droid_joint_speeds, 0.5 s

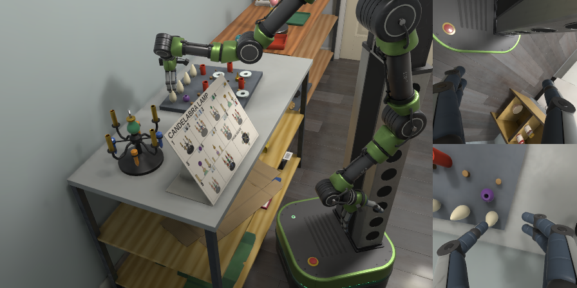R joints 17 35 65 -40 -95 -99, 630 -457 916, 0 1 -100, 22 98 1, 57, tips 0 -38 146, 12 37 147, -12 37 147. L joints 1 -25 71 -1 -109 -1, 20 222 611, -39 0 -92, -92 0 39, 126, tips 0 75 145, 12 -74 147, -12 -74 147. Torso joints 668. Base. Camera 655 1126 1810, -9 -78 -62, -98 18 -7

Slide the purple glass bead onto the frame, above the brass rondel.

[0.12, -0.10, 0.00, -0.01, -0.09, 0.25, 0.54, 0.000, 0.000, 0.000, 0.000, 0.000, 0.000, 0.000, 0.000, 0.000, 0.00, 0.00, 0.00, 0.00, 0.00, 0.00, 0.00, 0.000, 0.000, 0.000, 0.000, 0.000, 0.000, 0.000, 0.000, 0.000, 0.000, 0.000, 0.000, 0.000]
